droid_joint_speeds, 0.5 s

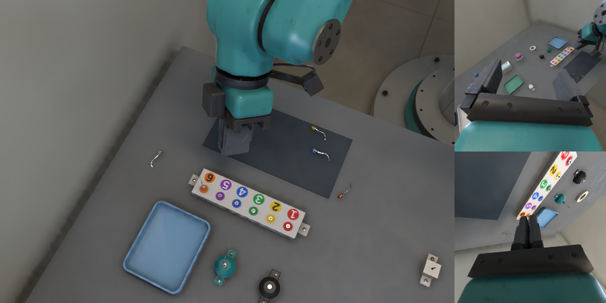R joints -13 63 65 -5 28 25, 847 -38 84, 40 36 -84, 11 89 43, 4. L joints -15 21 131 21 -48 123, 599 200 293, 97 -7 -24, -17 -89 -42, 94. Camera 968 188 656, -17 -35 -92, -83 55 -6

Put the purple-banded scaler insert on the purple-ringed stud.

[-0.07, 0.28, -0.51, -0.38, 0.62, -0.94, 1.00, 0.00, 0.00, 0.00, 0.00, 0.00, 0.00, 0.00]
